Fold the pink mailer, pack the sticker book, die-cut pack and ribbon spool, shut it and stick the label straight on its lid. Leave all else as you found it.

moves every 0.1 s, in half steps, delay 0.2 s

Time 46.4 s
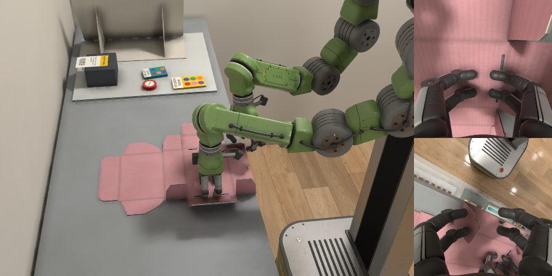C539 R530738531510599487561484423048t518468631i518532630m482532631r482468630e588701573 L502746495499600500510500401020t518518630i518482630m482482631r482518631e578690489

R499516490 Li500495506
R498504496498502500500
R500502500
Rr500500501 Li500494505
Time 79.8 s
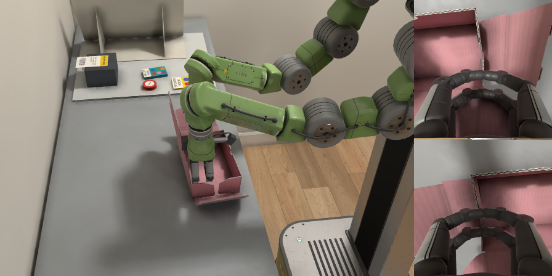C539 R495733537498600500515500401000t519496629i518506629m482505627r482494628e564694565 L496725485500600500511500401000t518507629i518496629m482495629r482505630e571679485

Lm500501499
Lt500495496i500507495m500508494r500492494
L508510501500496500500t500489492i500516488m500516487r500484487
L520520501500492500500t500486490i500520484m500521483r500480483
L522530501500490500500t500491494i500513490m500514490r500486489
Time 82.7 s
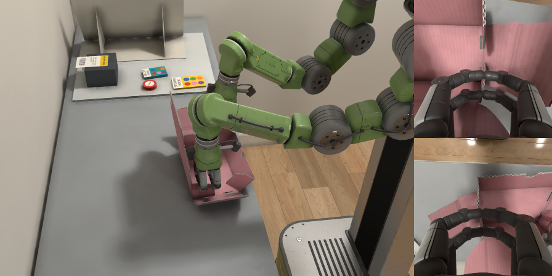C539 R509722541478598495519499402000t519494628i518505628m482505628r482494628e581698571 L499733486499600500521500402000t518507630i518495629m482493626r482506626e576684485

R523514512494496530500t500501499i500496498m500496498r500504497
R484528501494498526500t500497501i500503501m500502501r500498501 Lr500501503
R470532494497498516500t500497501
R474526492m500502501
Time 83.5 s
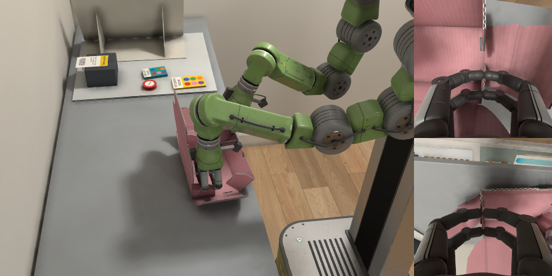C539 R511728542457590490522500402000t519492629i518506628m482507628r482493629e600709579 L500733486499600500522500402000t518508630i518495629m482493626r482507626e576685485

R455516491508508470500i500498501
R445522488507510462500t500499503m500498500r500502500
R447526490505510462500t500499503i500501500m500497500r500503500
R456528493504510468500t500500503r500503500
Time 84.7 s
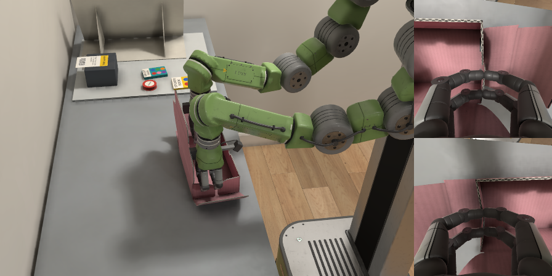C539 R495734538499600499521500402000t519495628i518506631m482507629r482495627e564693565 L501732486499600500522500402000t518508630i518495629m482493628r482506628e576684485

Rm500488494r500509497 L500464502
Rt500506498i500487492 Lr500498499
Rt500506497i500486491m500487493r500510496 Lm500502499
Rt500507497m500486493r500511496
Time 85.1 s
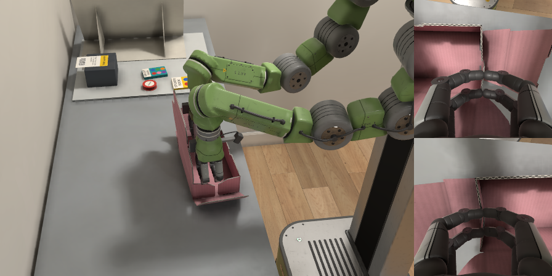C539 R495734537499600499521500402000t519495628i518506630m482507629r482495626e564693565 L501725486500600500522500402000t518507630i518494629m482493630r482507629e575681485

Ri500485490m500485492r500512495 L500496498
R504514502503500492500t500508496i500484489m500485491 L507484490
R504514502503500488500i500483488m500484490r500513493 L515472479
R506516504503500490500t500509495m500483490r500514493 L524470468t500501500i500499500m500499500r500501500
R506518502i500482487m500483489 L531472460t500503501i500496501m500496501r500504501
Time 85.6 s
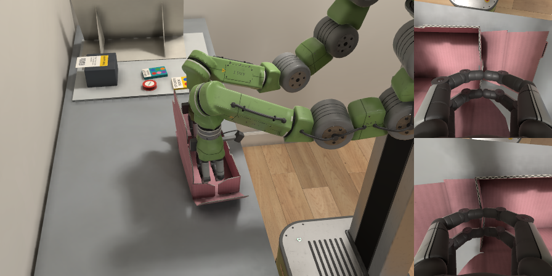C539 R495734537501600500521500402000t519495628i518505630m482507629r482495627e563692565 L502723484500600500521500402000t518507630i518494629m482493629r482507629e576680485

Rt500510494m500482488r500515492 L531476454t500508501i500491501m500490501r500510501
Ri500481486m500481488r500516492 L529480450t500504501i500494501m500494501r500506501
Rm500481487r500516491 L526486448t500507500i500491500m500492500r500508500
Rt500511493i500480485m500480487r500517491 L524490445t500502500i500497500m500497500r500503500
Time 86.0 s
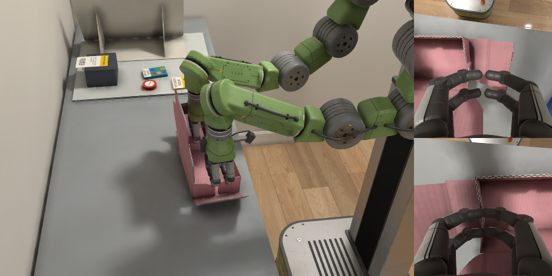C539 R495734537503600500521500402000t519495628i518505630m482507629r482495626e562691565 L508717476500600500521500402008t518512631i518489630m482488630r482512630e581677482

Ri500479484m500479486r500518490 L520496443t500506500i500494500m500494500r500506500
Rt500512492m500479485r500518489 L518502441t500502500i500498500m500498500r500502500
Ri500478483m500478485r500519489 L514506439t500506500i500494500m500495500r500505500
Rt500513491i500477482m500478484r500519488 L514510441t500502500i500498500m500498500r500502500
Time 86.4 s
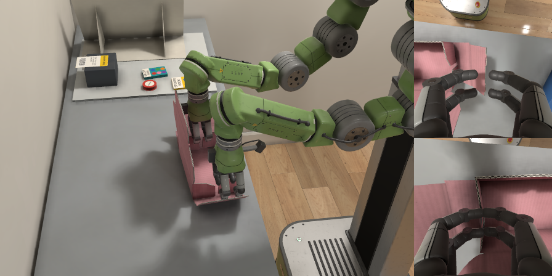C539 R495734537503600500521500402000t519495628i518505630m482507629r482495626e562691565 L513716464500600500521500402019t518518631i518483631m482482631r482518630e584676478

Rm500477483r500520487 L512518445500498500500t500506500i500494500m500495500r500505500
L511528451t500501500i500498500m500499500r500501500
L509542460t500506500i500494500m500494500r500506500
L506552472498500500500t500501500i500498500m500498500r500501500
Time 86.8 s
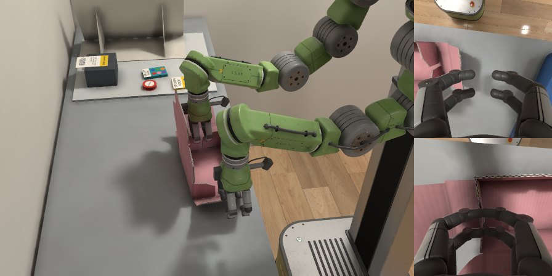C539 R495734537504600501521500402000t519495628i518505630m482507629r482495626e562691565 L516719451500600501522501403028t518522631i518478631m482478631r482522630e586677474

L503558484t500506500i500493500m500493500r500506500e506524498
Ri500477482 L503560492t500501500i500499500m500499500r500501500
L502562496t500506500i500494500m500494500r500507500
L500562502t500505500i500495500m500495500
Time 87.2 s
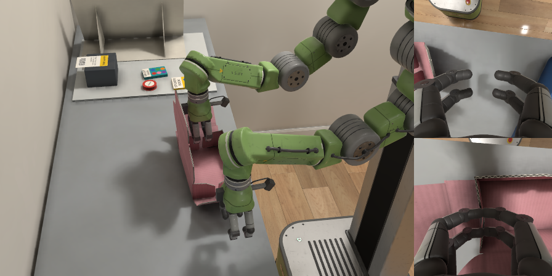C539 R495734537504600501521500402000t519495628i518505630m482507629r482495626e562691565 L517730446501600500522500402038t518527631i518473631m482473631r482526631e587682473

L494554530
L486542559
L483518575
L483494575
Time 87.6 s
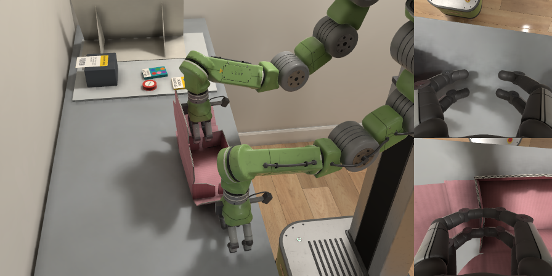C539 R495734537504600501521500402000t519495628i518505630m482507629r482495626e562691565 L516742449501600500522500403048t518532631i518469631m482468631r482532631e588688474

L483460567
L486432561
L488414557
L488414557
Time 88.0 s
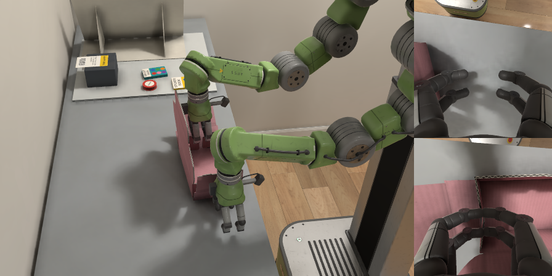C539 R495734537504600501521500402000t519495628i518505630m482507629r482495626e562691565 L513738464500600500522500403049t518532631i518468631m482468631r482532631e587688478

L486438561
L484470563500500498500t500501502i500497503m500497503r500503503
L486496561492500497500t500502503
L488506553486500497500m500497504r500502503
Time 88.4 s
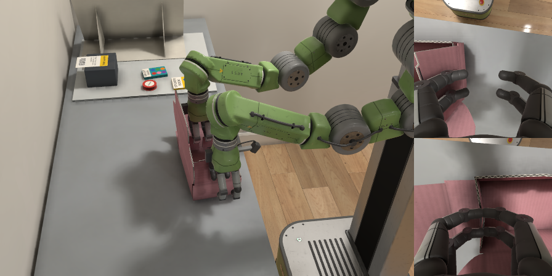C539 R495734537504600501521500402000t519495628i518505630m482507629r482495626e562691565 L510723476500600500522500403049t518532631i518468631m482468631r482532631e584681482

L494508534490500497500i500499501
L497504514i500499502
Li500499501m500498501
Li500499501
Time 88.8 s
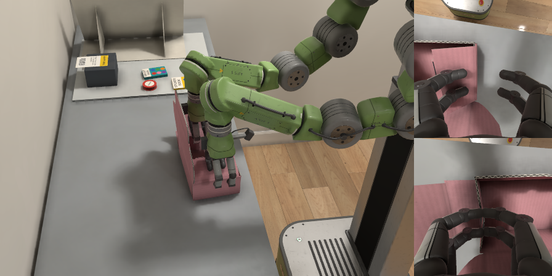C539 R495734537504600501521500402000t519495628i518505630m482507629r482495626e562691565 L508724485502600493522493403053t518534634i518466634m482466635r482535634e581680486

L500504504t500501501i500499501m500498501
L497514520504498500500
L496528536506498500500
L496542532508498503500m500497500
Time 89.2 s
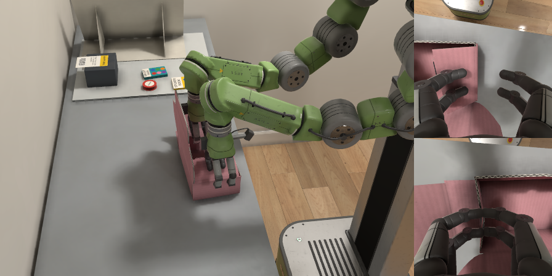C539 R495734537504600501521500402000t519495628i518505630m482507629r482495626e562691565 L508724485502600494523494403054t518535634i518465635m482465635r482535634e581680486

L499550520508500503500
L500552506
L500546498502500500500t500498498i500502497m500501497r500497497
L500538496t500497499i500502500m500504500r500497500
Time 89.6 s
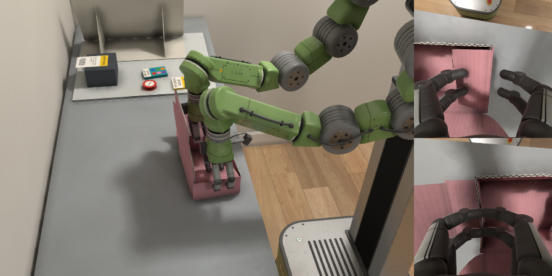C539 R495734537504600501521500402000t519495628i518505630m482507629r482495626e562691565 L508733491501600499523499403054t518535635i518465635m482464635r482535634e582686487

L500528496t500495499i500506499m500508499r500494499e506508498
L500516496e504502498
L500508496t500498499i500505499m500506499r500496499e504500498
Lm500504499
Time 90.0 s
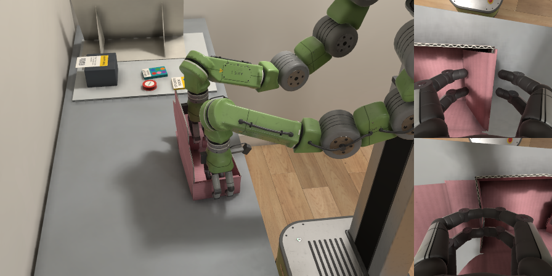C539 R495734537504600501521500402000t519495628i518505630m482507629r482495626e562691565 L508740490501600500524500403047t518531634i518468634m482468634r482530633e583689487

Lt500499498i500503497m500504497r500498497
L500500498t500498497i500503497m500504496r500498497
Li500503497r500498497
L500500498t500494498i500507497m500508497r500494498
